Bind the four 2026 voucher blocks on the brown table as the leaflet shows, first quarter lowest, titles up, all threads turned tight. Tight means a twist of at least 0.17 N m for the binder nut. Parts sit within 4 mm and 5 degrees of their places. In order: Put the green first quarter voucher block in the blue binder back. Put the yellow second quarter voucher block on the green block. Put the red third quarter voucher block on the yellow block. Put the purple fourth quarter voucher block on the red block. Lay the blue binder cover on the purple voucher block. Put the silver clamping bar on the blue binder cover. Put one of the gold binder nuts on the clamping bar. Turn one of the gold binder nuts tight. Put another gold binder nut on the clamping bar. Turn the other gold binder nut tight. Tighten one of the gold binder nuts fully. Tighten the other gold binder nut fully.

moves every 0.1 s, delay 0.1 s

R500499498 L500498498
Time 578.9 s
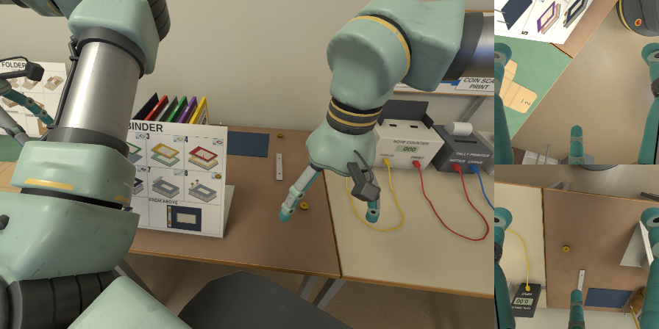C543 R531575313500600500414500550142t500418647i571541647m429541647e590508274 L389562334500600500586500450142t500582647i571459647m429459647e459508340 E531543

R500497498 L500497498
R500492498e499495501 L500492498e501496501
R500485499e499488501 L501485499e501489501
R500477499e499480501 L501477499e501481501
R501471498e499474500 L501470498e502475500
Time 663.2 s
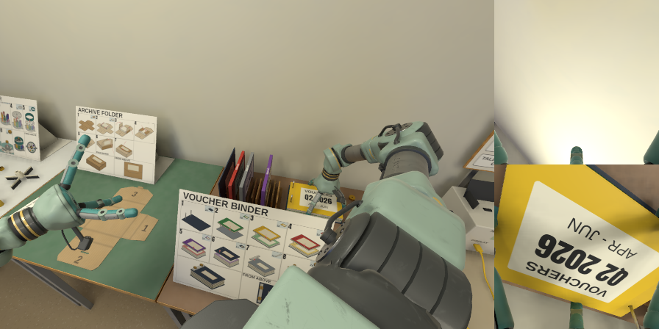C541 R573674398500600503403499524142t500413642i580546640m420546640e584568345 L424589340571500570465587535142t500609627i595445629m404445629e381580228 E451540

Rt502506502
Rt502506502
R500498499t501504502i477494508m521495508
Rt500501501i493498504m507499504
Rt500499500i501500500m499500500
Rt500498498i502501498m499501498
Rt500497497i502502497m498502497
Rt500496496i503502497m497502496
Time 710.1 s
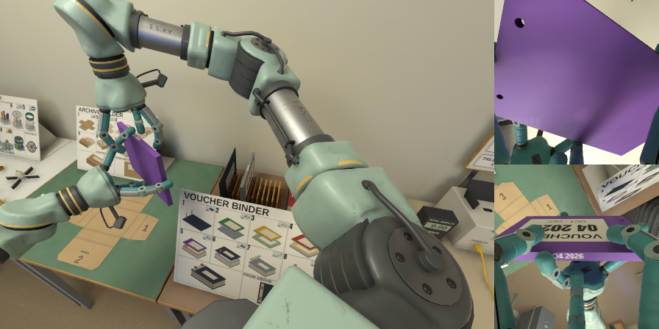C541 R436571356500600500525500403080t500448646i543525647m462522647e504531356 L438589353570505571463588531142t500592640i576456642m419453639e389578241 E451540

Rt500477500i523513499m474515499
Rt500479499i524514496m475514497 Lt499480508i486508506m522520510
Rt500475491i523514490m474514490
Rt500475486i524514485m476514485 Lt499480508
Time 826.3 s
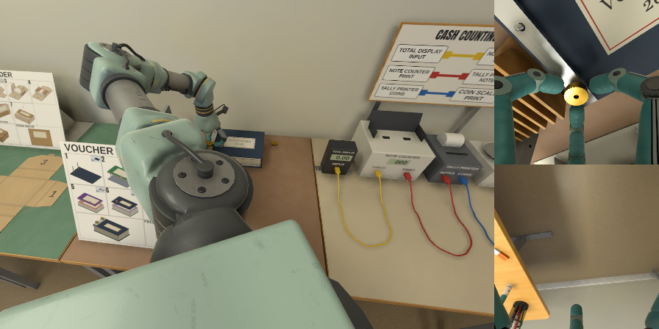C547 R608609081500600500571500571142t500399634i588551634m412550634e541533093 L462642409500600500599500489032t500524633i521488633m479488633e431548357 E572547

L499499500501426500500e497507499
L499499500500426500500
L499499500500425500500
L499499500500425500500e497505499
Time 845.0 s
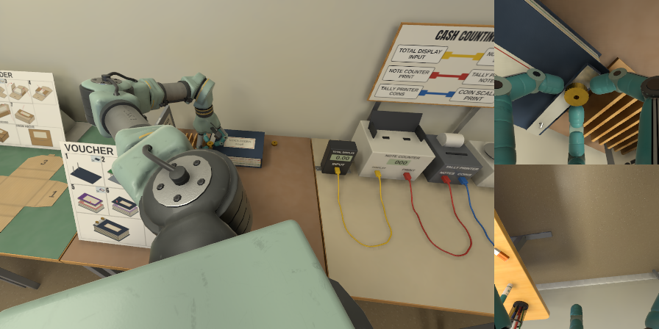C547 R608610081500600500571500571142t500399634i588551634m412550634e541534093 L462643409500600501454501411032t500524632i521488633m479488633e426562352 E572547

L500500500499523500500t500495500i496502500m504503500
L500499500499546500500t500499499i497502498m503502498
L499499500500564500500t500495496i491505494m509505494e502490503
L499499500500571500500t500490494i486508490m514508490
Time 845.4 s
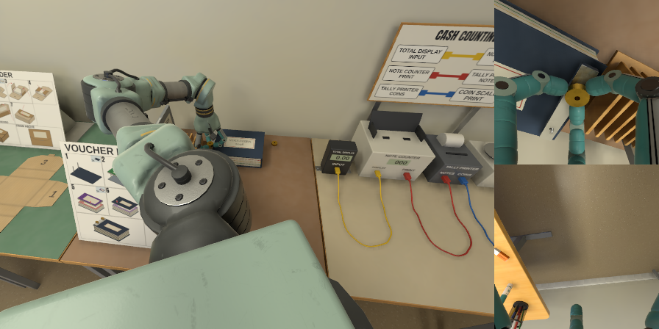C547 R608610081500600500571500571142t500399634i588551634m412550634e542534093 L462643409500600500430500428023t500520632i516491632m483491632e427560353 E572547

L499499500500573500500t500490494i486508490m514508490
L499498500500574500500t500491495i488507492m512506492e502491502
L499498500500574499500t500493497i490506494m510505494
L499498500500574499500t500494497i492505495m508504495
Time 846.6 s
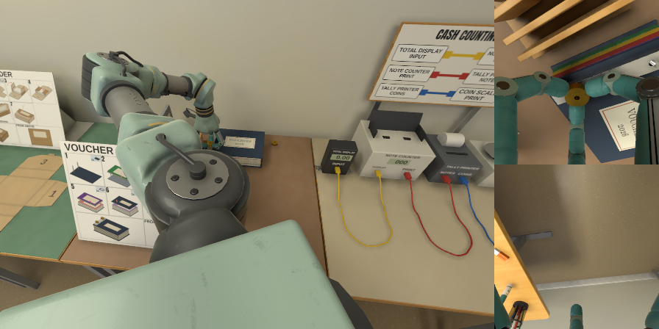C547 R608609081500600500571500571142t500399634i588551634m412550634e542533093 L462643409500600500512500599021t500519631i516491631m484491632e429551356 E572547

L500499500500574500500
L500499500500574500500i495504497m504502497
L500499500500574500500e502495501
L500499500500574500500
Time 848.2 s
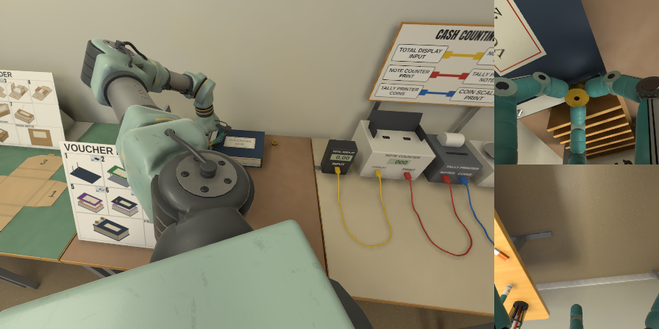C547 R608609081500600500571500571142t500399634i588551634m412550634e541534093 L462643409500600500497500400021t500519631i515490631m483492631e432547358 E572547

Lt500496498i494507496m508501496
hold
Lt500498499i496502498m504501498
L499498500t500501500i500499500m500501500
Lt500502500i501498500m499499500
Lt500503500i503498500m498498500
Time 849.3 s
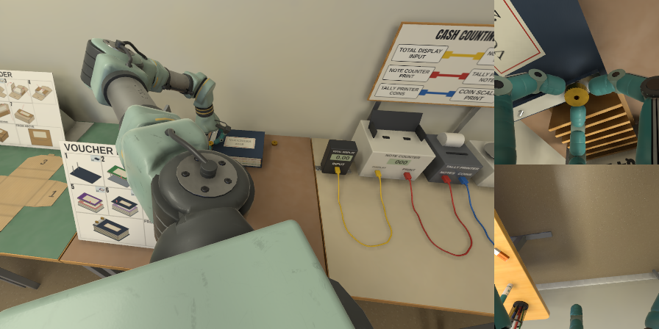C547 R608609081500600500571500571142t500399634i588551634m412550634e541534093 L462643409500600500496500400029t500523631i520489631m480490632e432547358 E572547

L499498500500465500500e498503499
L499497500500444500500
L500498499500432500500m500499500
L499499499500428500500i501499500e497503498
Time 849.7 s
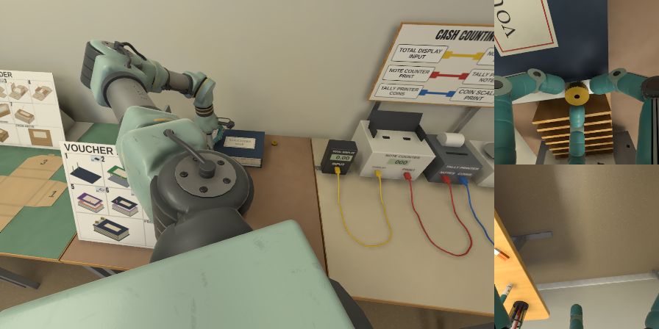C547 R608609081500600500571500571142t500399634i588551634m412550634e541534093 L462643409500600500534499406032t500524632i520489632m479488633e431547357 E572547

L500499499500426500500
L499499500500426500500
L499499500500426500500e497504498
L499499500500426500500
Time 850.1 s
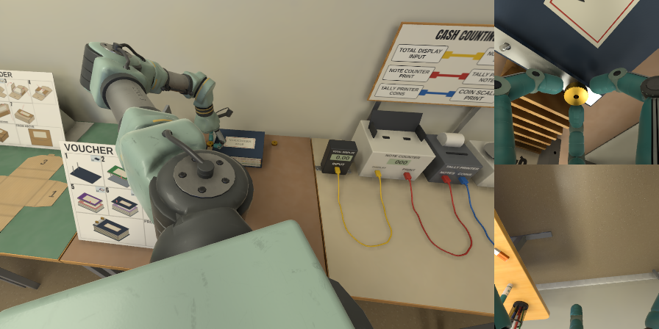C547 R608609081500600500571500571142t500399634i588551634m412550634e541534093 L462642409500600500592499462033t500524632i521488632m479488632e431548357 E572547

L499499499500426500500e497507499
L499499500500426500500
L499499500500426500500
L499499500500426500500e498505499
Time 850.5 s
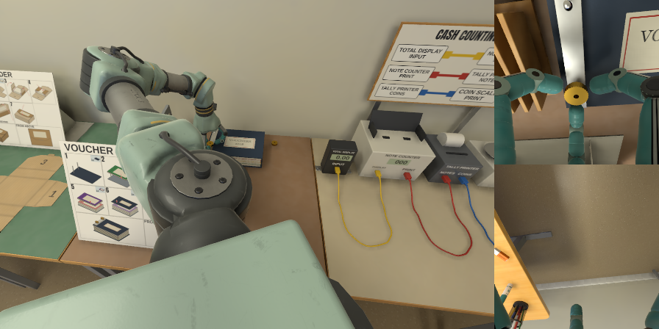C547 R608609081500600500571500571142t500399634i588551634m412550634e541534093 L462642409501600500590500543033t500524632i521488632m479488632e430549356 E572547

L499499499500426500500
Re500500500 L499499499499426500500e497507498
L499499500500426500500
L500499500499426500500e498506497
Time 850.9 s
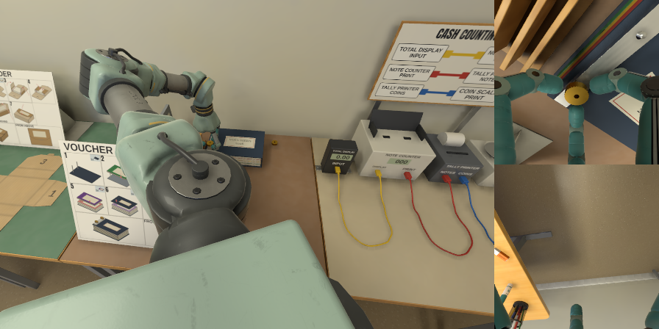C547 R608609081500600500571500571142t500399634i588551634m412550634e541534093 L462642409501600500529500596033t500524632i521488632m479488632e429550356 E572547

L499499500500426501500
L500499500500426500500e497507497
L499499499500426500500
L499499499500426500500e497511498
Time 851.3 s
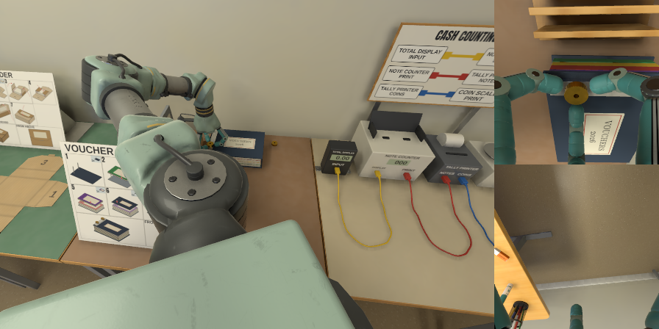C547 R608610081500600500571500571142t500399634i588551634m412550634e541534093 L462643409500600500449500586033t500524632i521488632m479488632e429553355 E572547

L499499499499426500500
L499499500500426500500
L499499500500426500500e498509498
L499499500500426500500
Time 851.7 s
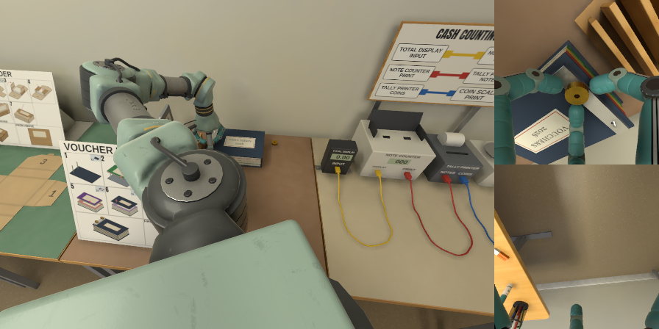C547 R608609081500600500571500571142t500399634i588551634m412550634e541533093 L462642409500600500402500520033t500524632i521488632m479488632e428555354 E572547

L500500500500426500500e498512497
L500500500500426500500
L499501500500426500500
L499501499500438500500e498511497
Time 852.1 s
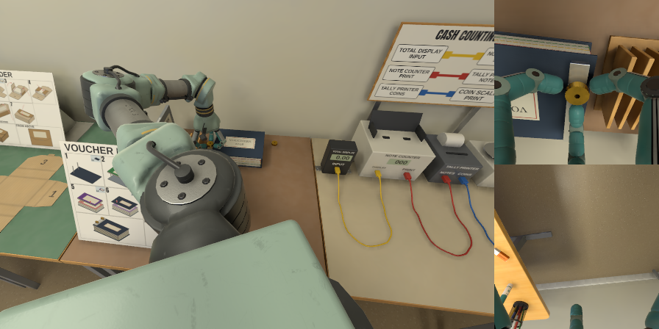C547 R608609081500600500571500571142t500399634i588551634m412550634e541534093 L462643409500600500420500440033t500524632i521488632m479488632e427559354 E572547

L499500499500460500500
hold
hold
hold
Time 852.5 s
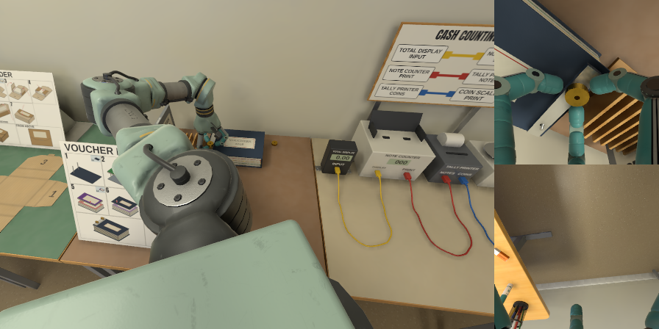C547 R608609081500600500571500571142t500399634i588551634m412550634e541534093 L462643409500600500454500411033t500524632i521488632m479488632e426561353 E572547

hold
L499498500t500496500i497502500m503502500
Lt500495500i491505500m509505500
Lm504503500
Lt500497500i496502500m504503500
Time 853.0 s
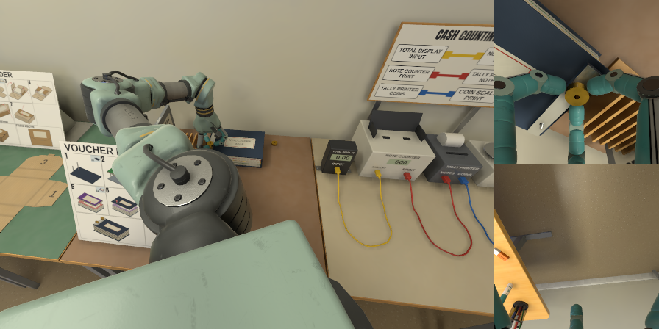C547 R608609081500600500571500571142t500399634i588551634m412550634e541534093 L462643409500600500454500411024t500520632i517490633m483490633e426561353 E572547

Lt500501500m502501499
Lt500495496i491505493m511506493
L499499500t500488492i482510486m519510486
L499499500500501500500t500488492i482510485m518511485
L499498499500506500500t500488493i483510486m518510486
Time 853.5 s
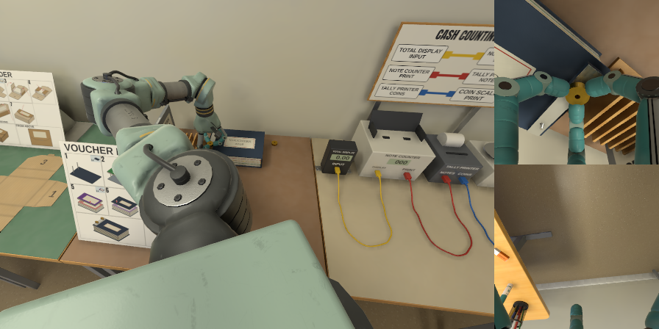C547 R608609081500600500571500571142t500399634i588551634m412550634e541534093 L462643409500600500454500411019t500519631i514491632m486491632e426561353 E572547

L499498499500512500500t500487492i483511486m517511485
L499498499500516499500m517511486
L499498499500518499500t500486491i482513485m519513484
L499498499500518499500t500485490i482514483m520512483
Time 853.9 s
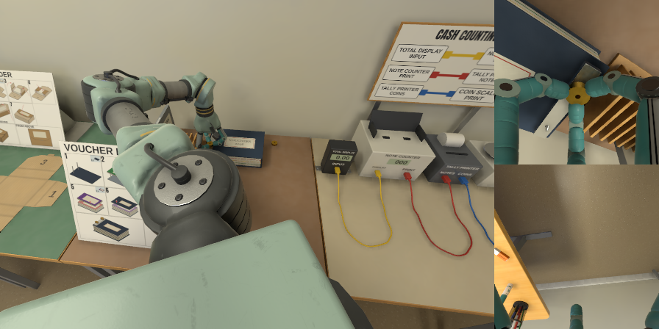C547 R608609081500600500571500571142t500399634i588551634m412550634e541534093 L462643409500600500443500418018t500519631i513490631m486492631e427560353 E572547

L499498499500519500500i482515483
L499498499500518500500
L499497498500519500500i483517484m520510484e499499499
L499497498500519500500
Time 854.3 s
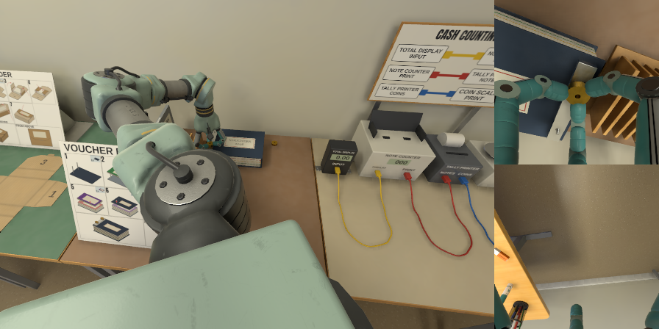C547 R608609081500600500571500571142t500399634i588551634m412550634e541534093 L462643409500600499428500431017t500519631i511489631m486494631e427559353 E572547

L499497499500519500500
L499498499500519500500i485518483m521508484
L498498499501519500500
L498498499501519500500i486519484
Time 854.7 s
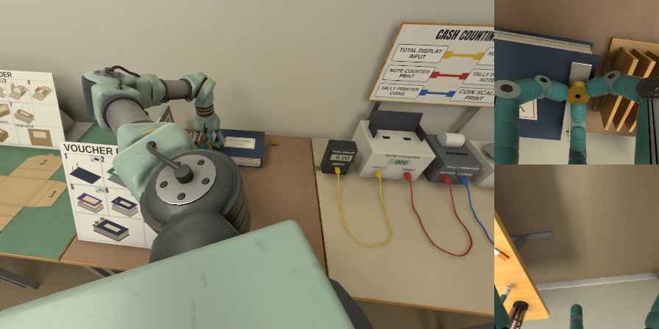C547 R608609081500600500571500571142t500399634i588551634m412550634e541534093 L462643409500600499415499448017t500519631i511489631m486494631e427559353 E572547

L498498499501519499500
L498498499500519499500
L498497499500518500500i486519483m520508485
L498498499500513500500
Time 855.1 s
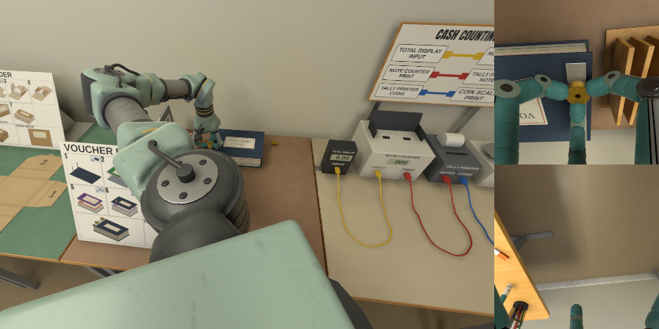C547 R608609081500600500571500571142t500399634i588551634m412550634e541534093 L462643409500600500406500466017t500519631i512489631m486494631e427558354 E572547

hold
hold
Lt500485489i486520483
Lm519507486
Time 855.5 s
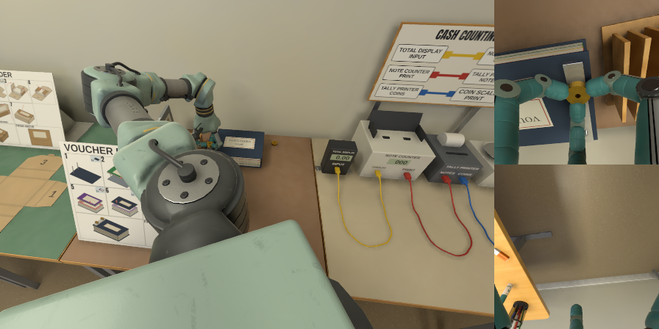C547 R608609081500600500571500571142t500399634i588551634m412550634e541534093 L462643409500600500403500474017t500519631i512489631m486494631e427557354 E572547

hold
L498498499500504500500
L499498499500510500500m520508485
L499498499500516500500e500500500
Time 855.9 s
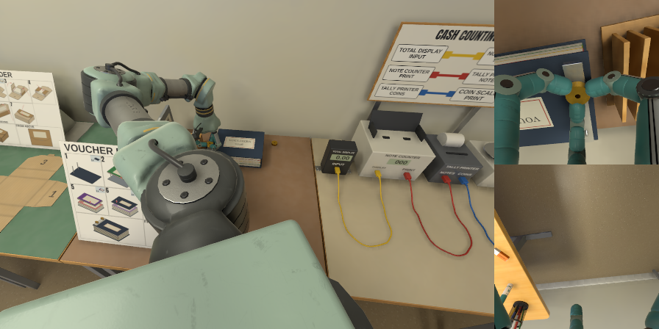C547 R608609081500600500571500571142t500399634i588551634m412550634e541534093 L462643409500600500403500476018t500518631i516495631m486493631e427557354 E572547

L499498499500519500500
L499498499500520500500i481513484
L499498499500521500500
L499498500500521500500
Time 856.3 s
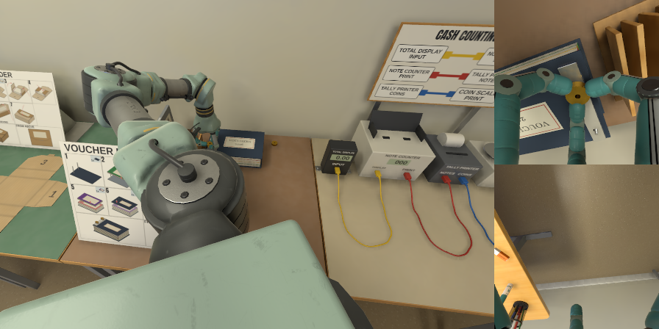C547 R608609081500600500571500571142t500399634i588551634m412550634e541534093 L462643408500600499400500496018t500519631i516495631m486493631e428557354 E572547

L499498500500521499500
L499498500501517499500
hold
L499498500500505500500
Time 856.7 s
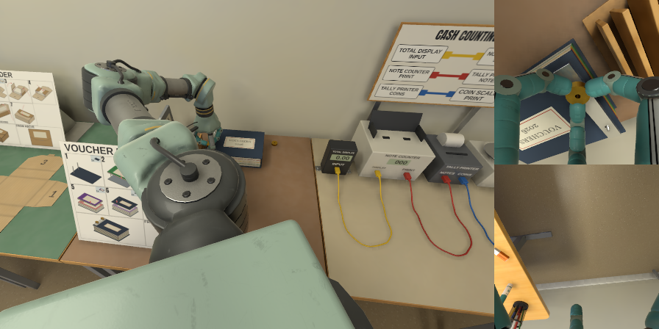C547 R608610081500600500571500571142t500399634i588551634m412550634e541534093 L462643409500600500401500517018t500519631i516495631m486493631e428556355 E572547

L499498500500502500500
Li481512484
hold
L499498500500502500500
L499498500500507500500
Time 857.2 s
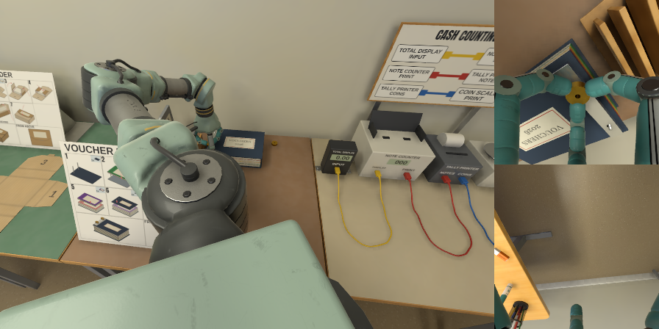C547 R608610081500600500571500571142t500399634i588551634m412550634e541534093 L462643409500600500402500519018t500519631i516495631m486493631e428555354 E572547

L499498500500513500500
L499498500500518500500e500501500
L499498500500520500500
L499498500500521500500
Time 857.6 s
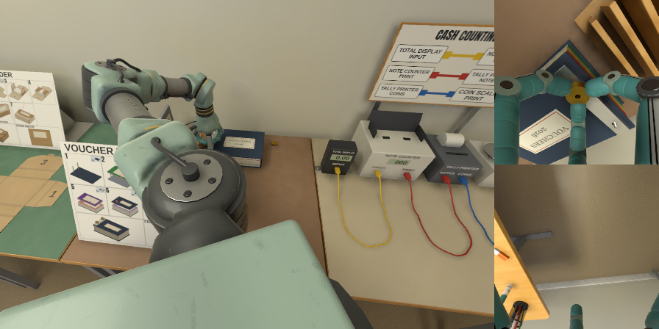C547 R608609081500600500571500571142t500399634i588551634m412550634e541534093 L462643409500600500405500532018t500519631i515494631m485494631e428555355 E572547

L499498499500521500500t500486490m520506486
L499498499500521500500
L499498500500520500500
L500498500500514500500
